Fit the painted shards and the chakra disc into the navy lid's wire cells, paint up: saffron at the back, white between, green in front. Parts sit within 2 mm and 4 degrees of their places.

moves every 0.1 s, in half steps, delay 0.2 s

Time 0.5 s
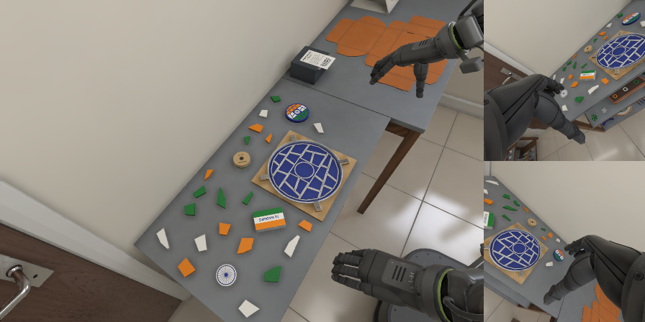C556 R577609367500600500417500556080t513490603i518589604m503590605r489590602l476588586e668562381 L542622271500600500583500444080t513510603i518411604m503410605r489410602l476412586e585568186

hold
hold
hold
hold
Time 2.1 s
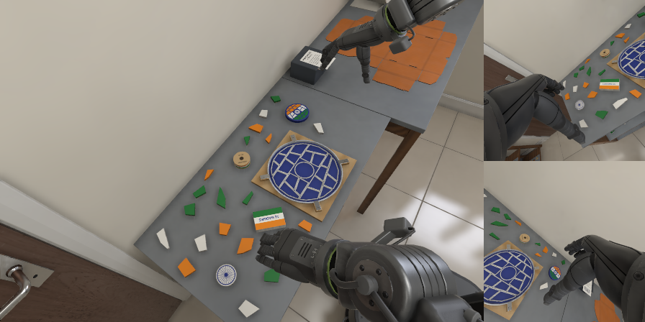C556 R542602374500600500418500558080t513490603i518589604m503590605r489590602l476588586e634555386 L506615279500600500582500442080t513510603i518411604m503410605r489410602l476412586e547561193

B549524497
B542521497
B532516498
B522511498
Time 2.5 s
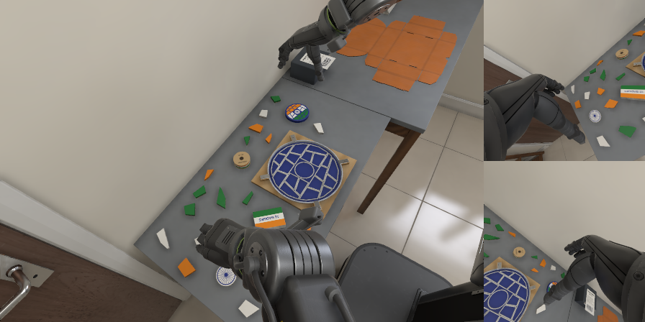C556 R522602378500600500419500559080t513490603i518589604m503590605r489590602l476588586e617554389 L485615283500600500581500442080t513510603i518411604m503410605r489410602l476412586e529561196

B511506499
hold
hold
hold
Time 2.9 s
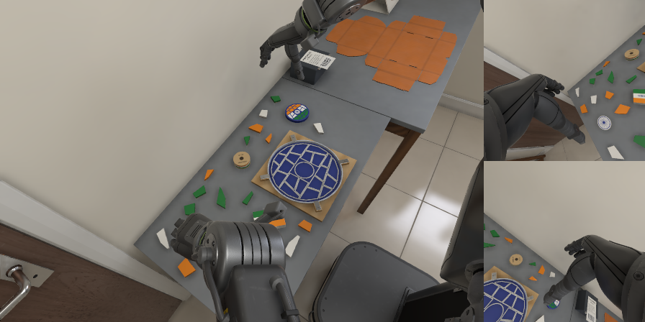C556 R515602380500600500419500559080t513490603i518589604m503590605r489590602l476588586e607554391 L477614285500600500581500441080t513510603i518411604m503410605r489410602l476412586e517561198

hold
hold
hold
hold
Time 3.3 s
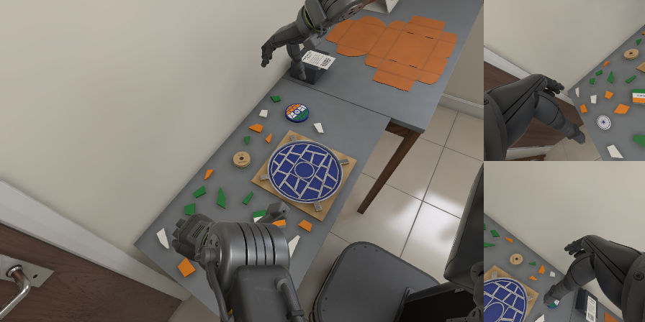C556 R515602380500600500419500559080t513490603i518589604m503590605r489590602l476588586e607555390 L477615285500600500581500441080t513510603i518411604m503410605r489410602l476412586e517561199

hold
hold
hold
hold
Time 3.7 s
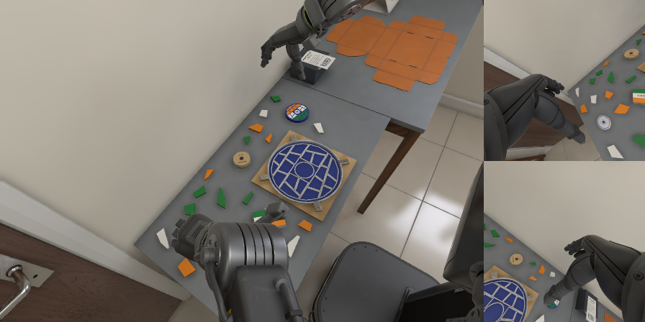C556 R515602380500600500419500559080t513490603i518589604m503590605r489590602l476588586e607555390 L477614285500600500581500441080t513510603i518411604m503410605r489410602l476412586e517561199

Lm500502500
Li498500500m500517498r500511501l500503502
Li496500500m500540486r500539494l501520506
Li496500500m501547466r501551474l505547495
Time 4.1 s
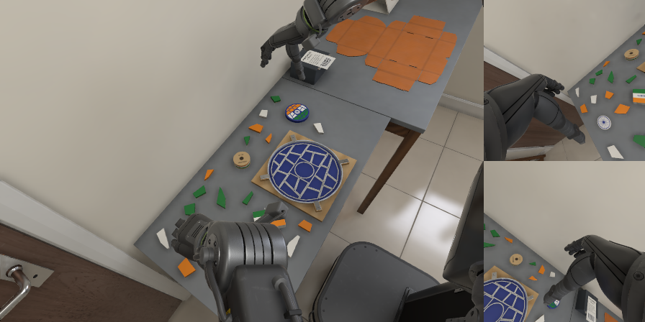C556 R515602380500600500419500559080t513490603i518589604m503590605r489590602l476588586e607555390 L477614285500600500581500441080t513510603i517411604m503416605r489413603l476413586e517561199

Li497500500m502532462r502540458l506551470
Lm501513473r502518462l504531461
Lr500503479l501507471
Lm500501496r501500493l500500490
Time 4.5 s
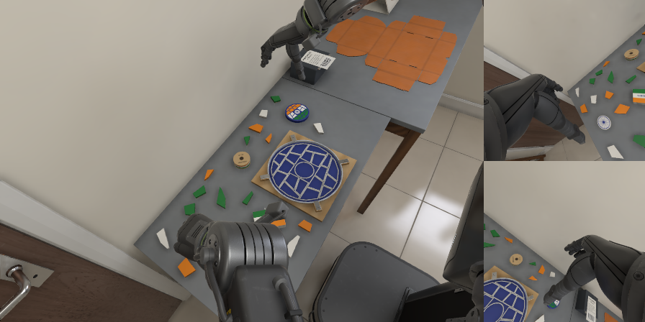C556 R515602380500600500419500559080t513490603i518589604m503590605r489590602l476588586e607555390 L477614285500600500581500441061t513510603i513411604m505462569r491465569l482466570e517561199

Lr500500498l501500498
Rm500498500 Lr500500499l500500498
Ri498500500m500483498r500489501l500497502 Lr500500499l500500498
Ri496500500m500460486r500467495l501480506
Ri496500500m501453466r501449473l505453495 Ll500500499
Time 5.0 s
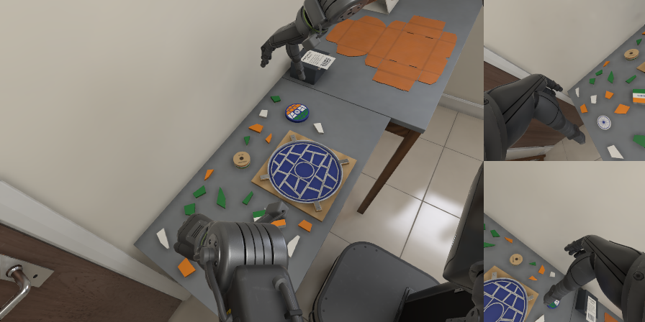C556 R515602380500600500419500559080t513490603i518589604m503588605r489590602l476588586e607555390 L477614285500600500581500441060t513511603i513411604m505464562r491466556l482468551e517561199

Ri497500500m502467462r502458459l506449470
Rm501487473r502480461l504469461
Rr501495482l501493471
Rm500500496l500500490
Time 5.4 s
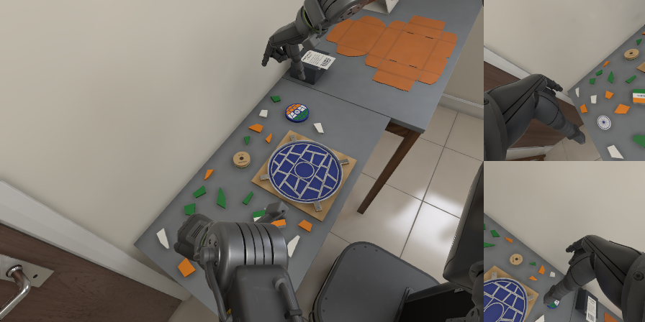C556 R515602380500600500419500559060t513490603i513589604m505537569r491535570l482534570e607555390 L477614285500600500581500441060t513511603i513411604m505464562r492466556l482468550e517561199

Rr500500498
Rr500501496l500500498 L501498497500498500500
Rr500501497 L492500491503492498500
L477500477510484497500
L460504461517472493500e506532471
